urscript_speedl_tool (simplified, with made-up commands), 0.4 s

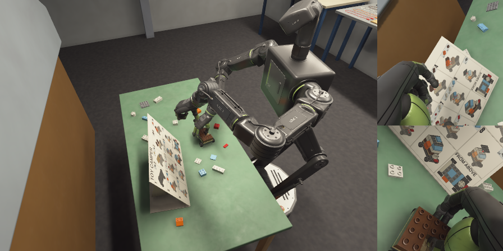R 31 975 924, -2 100 -3, -90 -3 -44, 25, tips 16 26 124, 24 66 124, 6 66 124, -10 43 56, -22 42 51. L -41 692 756, 0 100 0, 92 0 -39, 40, tips 15 -9 115, 15 -85 117, 7 -44 74, -10 -40 66, -21 -39 60. Base. Camera 1773, -3 69 72, 100 5 0

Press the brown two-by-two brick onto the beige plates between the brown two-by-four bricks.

right: speedl(in_tool([-0.001, 0.002, -0.024, 0.00, 0.00, 0.00]), a=5)
right: rq_move(226)
right: set_thumb([0.000, 0.000, 0.000])
right: set_index([0.000, 0.000, 0.000])
right: set_middle([0.000, 0.000, 0.000])
right: set_ring([0.000, 0.000, 0.000])
right: set_little([0.000, 0.000, 0.000])
left: speedl(in_tool([-0.002, -0.003, 0.002, 0.00, 0.00, 0.00]), a=5)
left: rq_move(148)
left: set_thumb([0.000, 0.000, 0.000])
left: set_index([0.000, 0.000, 0.000])
left: set_middle([0.000, 0.000, 0.000])
left: set_ring([0.000, 0.000, 0.000])
left: set_little([0.000, 0.000, 0.000])
set_base([0.000, 0.000, 0.000])
